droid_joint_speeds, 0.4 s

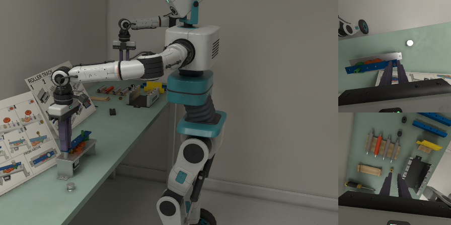R joints 107 50 -109 87 -79 85 -68, 515 -309 184, 0 0 -100, -98 -22 0, 20. L joints 29 94 -39 78 95 -81 167, 342 645 118, 0 1 -100, -3 100 1, 16. Torso joints 384. Base. Camera -357 1781 719, 25 -91 -33, -96 -28 4

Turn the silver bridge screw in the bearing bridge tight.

[0.00, 0.00, 0.00, 0.00, 0.00, 0.00, 0.00, 0.84, 0.00, 0.01, -0.01, -0.01, 0.03, 0.01, 0.00, 1.00, 0.000, 0.000, 0.000, 0.000]
